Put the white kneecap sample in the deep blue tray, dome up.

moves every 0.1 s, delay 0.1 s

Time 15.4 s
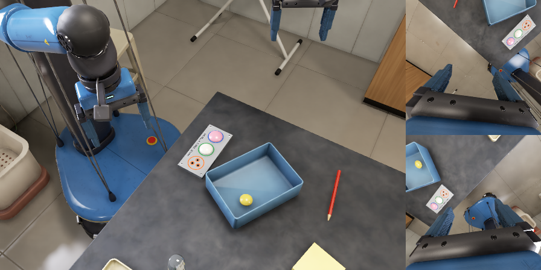C552 R458638355507600494408504462094e393603405 L549620406503600497400503504094e492585460

hold
R500502500 L500502500
R500509500e500509500 L500508500e500509500
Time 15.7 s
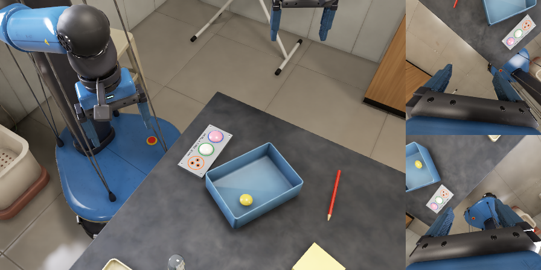C552 R458638355507600494408504462094e393603405 L550620406503600497400503504094e492585460

R500517500e500518500 L500517500e500518500
R500523500e499522500 L500523500e500522500
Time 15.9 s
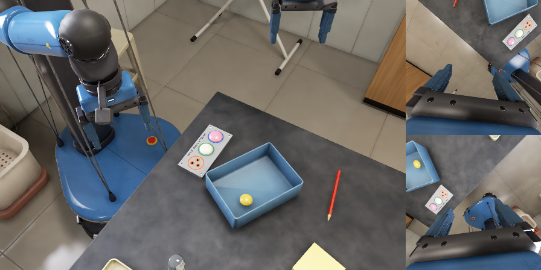C552 R458641355507600494408504462094e393605405 L549623406503600496400503504094e492587460

R500525500e499521501 L500526500e499522501
R500524500e499521501 L500524500e499521501
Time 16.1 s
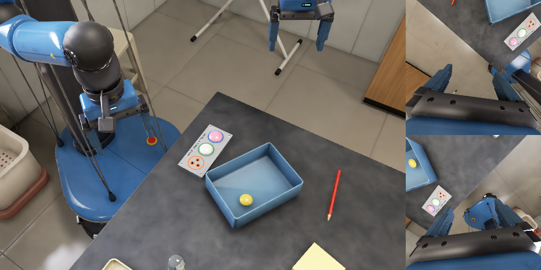C552 R458647355507600494408504462094e393610405 L550628406503600496400503504094e492592460

R500520500e500520500 L500520500e500520500
R499518500e500520500 L500518500e500520500
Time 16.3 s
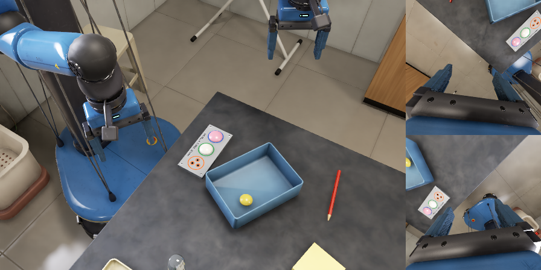C552 R458652355507600494408504462094e393614406 L550633406503600497400503504094e491597460

R499517501e500520500 L499517501e500520500
R500512501e501519499 L499512501e501518499
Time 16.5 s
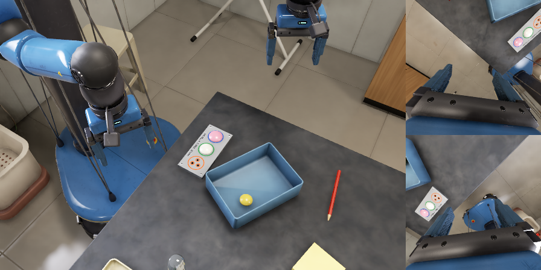C552 R458655355507600494408504462094e393619406 L550637406503600496400503504094e491601460

hold
hold
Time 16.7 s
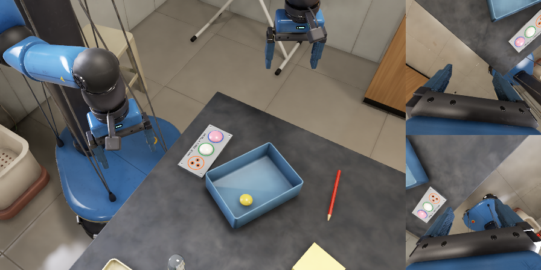C552 R458658355507600494408504462094e393623405 L549640406503600497400503504094e492605460

hold
R499501500
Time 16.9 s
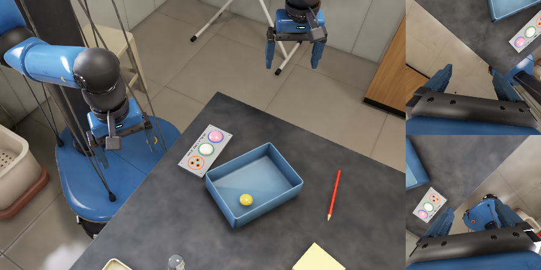C552 R458658355507600494408505462094e394624405 L550640406503600497400503504094e492605460

L500500500
L497501498498500500460
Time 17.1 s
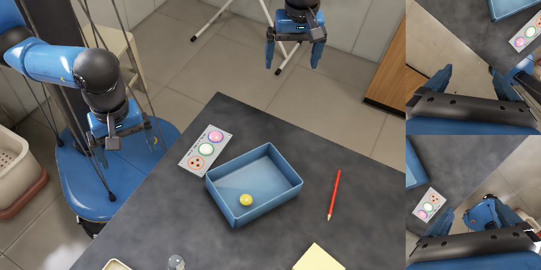C552 R458658355507600494408504462094e393623405 L549640406503600497400503504094e492605460

L487505491494498500460
L476509485490497499460
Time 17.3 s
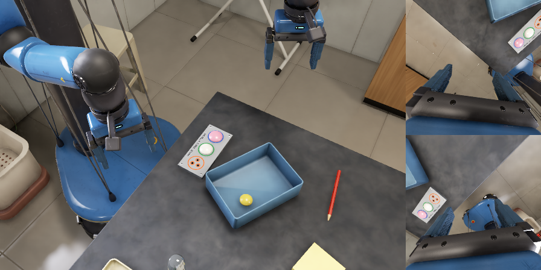C552 R458658355507600494408504462094e393623405 L548640405503600494400503504094e491606460

L468511482487497499500
L464512479485496499460
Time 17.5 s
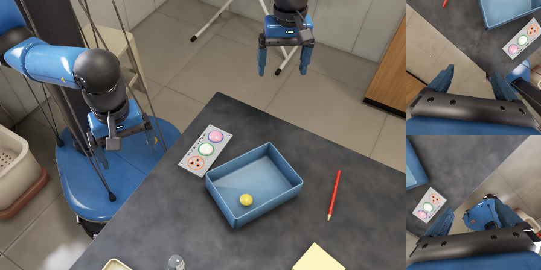C552 R458658355507600494408504462094e393623405 L542642401504599486400504501078e487609462

L463513478484496499500
L464514478483496499500
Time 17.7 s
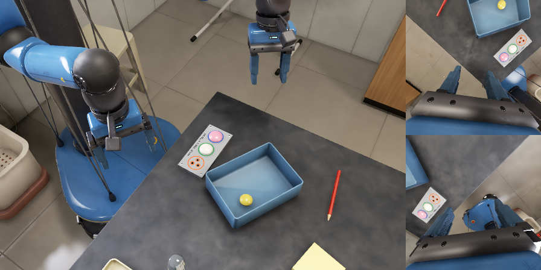C552 R458658355507600494408504462094e394623405 L534645397506597474400505497054e481613466

L465515479483496500500
L466516479484496500500
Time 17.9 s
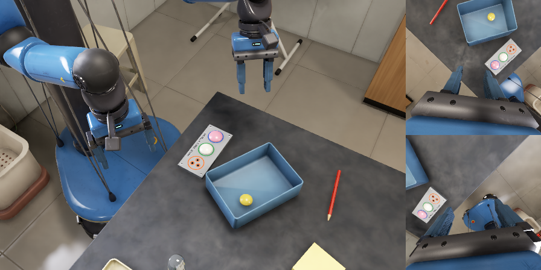C552 R458658355507600494408504462094e393623405 L526648392507592463400505493046e474617471

L467519479484496499500
L468521479484496499500
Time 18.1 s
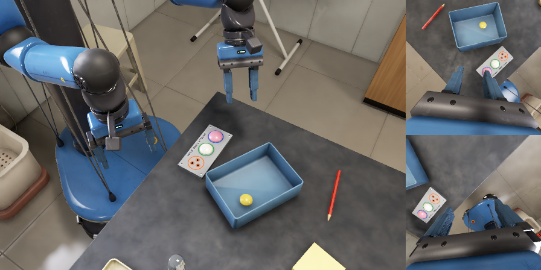C552 R458658355507600494408504462094e393623405 L519652387508587452401504490046e468620476

L469523480483496499500
L471525481484496499500
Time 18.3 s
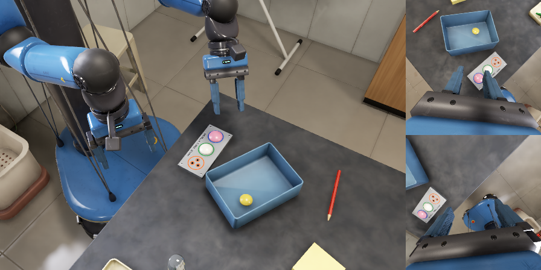C552 R458658355507600494408504462094e393623405 L511657383511581442401503486046e462622481

L475527482485496499500
L481525485487497499500
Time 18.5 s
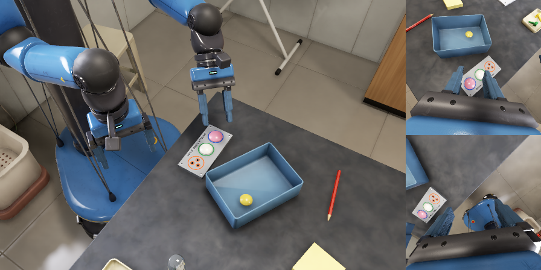C552 R458658355507600494408504462094e393623405 L507661380512575435401502484046e458623486

L487520490491498500500
L492513494496499500500
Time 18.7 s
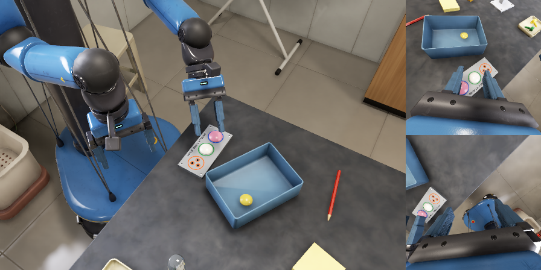C552 R458658355507600494408504462094e393623405 L502667376514568429402501481046e456623489

L496506497
L499502499
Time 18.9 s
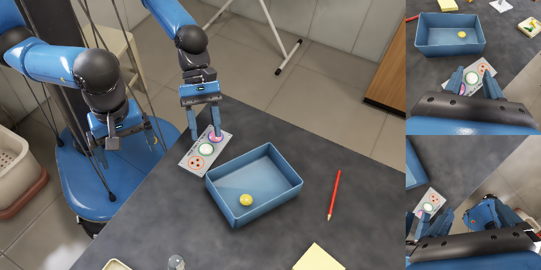C552 R458658355507600494408504462094e393623405 L500670375515566426402500480046e455623489

hold
hold
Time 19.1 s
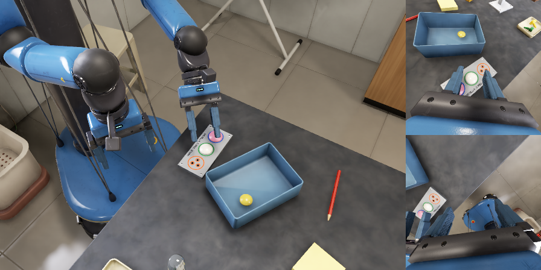C552 R458658355507600494408504462094e393623405 L500670375515566426402500480046e455623489

L500500500
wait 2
L500507497
L501513494
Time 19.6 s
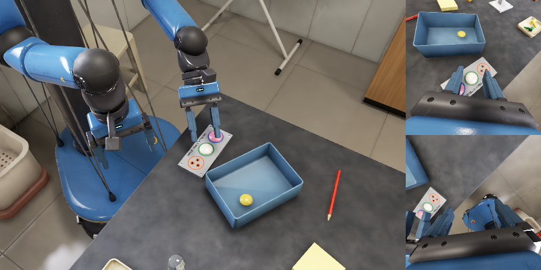C552 R458658355507600494408504462094e393623405 L500670375515566426402500480046e455623489

L501514494
L500512497
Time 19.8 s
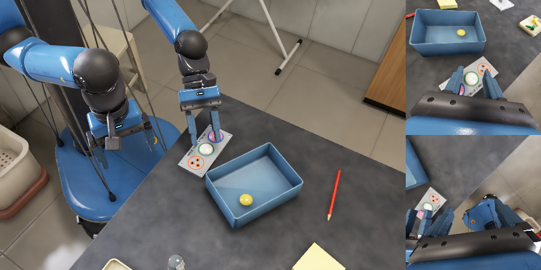C552 R458658355507600494408504462094e393623405 L500672374515566426402500480046e456623487

L500509499
L500506501
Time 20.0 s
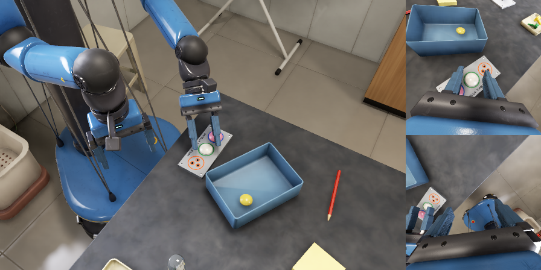C552 R458658355507600494408504462094e393623405 L500676372515566426402500480046e456623486

L500503501
hold
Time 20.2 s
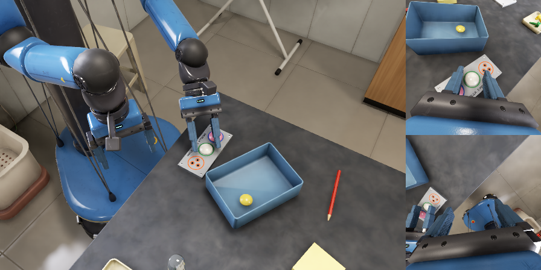C552 R458658355507600494408504462094e393623405 L500678372515566426402500480046e457623486

L500500500
L500500500500500500477
hold
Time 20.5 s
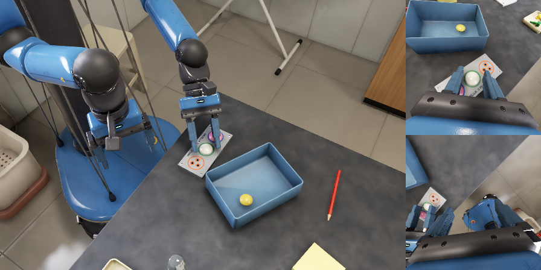C552 R458658355507600494408504462094e393623405 L500678373515566426402500480046e457623486

hold
hold
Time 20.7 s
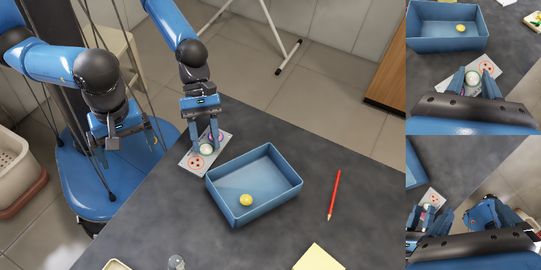C552 R458658355507600494408504462094e393623405 L500678373515566426402500480033e457623486

hold
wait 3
L500497500
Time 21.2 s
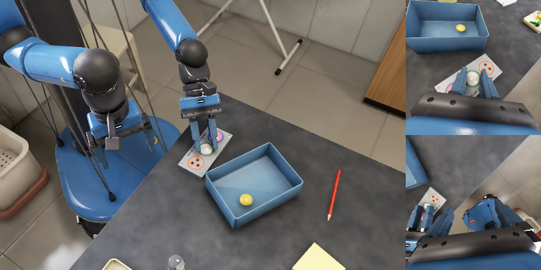C552 R458658355507600494408504462094e393623405 L500678373515566426402500480031e457623486

L500494500
L500488500
